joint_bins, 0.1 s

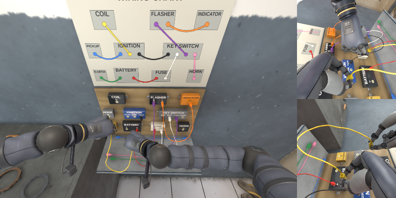R joints 53 25 -86 119 4 -60 17, 470 62 211, 65 -2 -76, 24 95 17, 0, tips 15 36 124, 16 57 126, 6 45 63, -10 43 56, -22 42 51. L joints 63 72 -79 134 41 -32 -6, 474 165 297, 64 -1 -77, -20 96 -18, 0, tips 16 -36 124, 16 -58 126, 6 -45 63, -10 -43 56, -22 -42 51. Torso joints 819. Base. Head 0 39. Camera 136 0 742, 78 -1 -62, -1 -100 0

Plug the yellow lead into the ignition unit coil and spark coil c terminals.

136 128 127 117 140 145 121 1 128 128 128 128 128 128 128 128 128 128 128 128 128 128 128 142 124 121 113 166 135 92 1 128 128 128 128 128 128 128 128 128 128 128 128 128 128 128 128 128 128 128 128 128
